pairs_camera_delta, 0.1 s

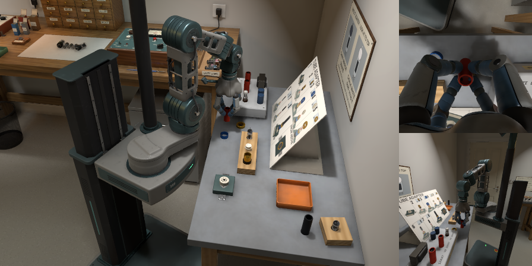R 115 -92 1517, 1 79 61, 82 -36 45, 20, tips 0 -19 156, 19 0 156, 0 19 156, -19 0 156. Base. Camera 942, -1 -79 -61

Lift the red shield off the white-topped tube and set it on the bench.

position x=+0 y=+6 z=+5 grip=-15 thumb thumb_x=+0 thumb_y=+25 thumb_z=-15 index index_x=-37 index_y=+0 index_z=-26 middle middle_x=+0 middle_y=-37 middle_z=-26 ring ring_x=+37 ring_y=+0 ring_z=-26 | base forward=+0 left=+0 turn_left=+0.0
